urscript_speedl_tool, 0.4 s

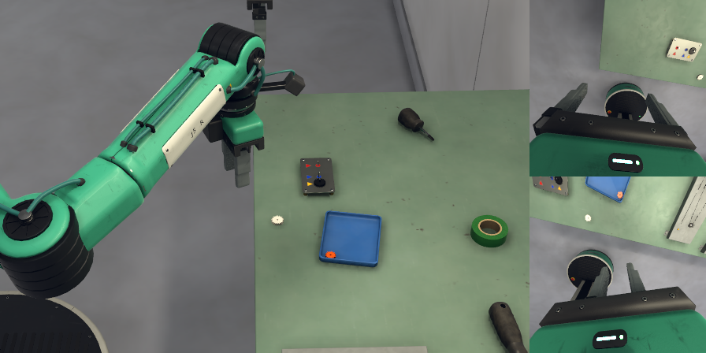R -53 863 1025, 0 100 -1, 41 -1 -91, 34. L -20 883 1469, 0 100 0, 2 0 -100, 110. Camera 1935, -1 65 76, 100 1 0

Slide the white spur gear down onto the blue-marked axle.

speedl(in_tool([0.134, -0.100, 0.143, -0.01, -0.01, -0.96]), a=5) # right
rq_move(176) # right
speedl(in_tool([0.000, 0.000, 0.000, 0.00, 0.00, 0.00]), a=5) # left
rq_move(0) # left
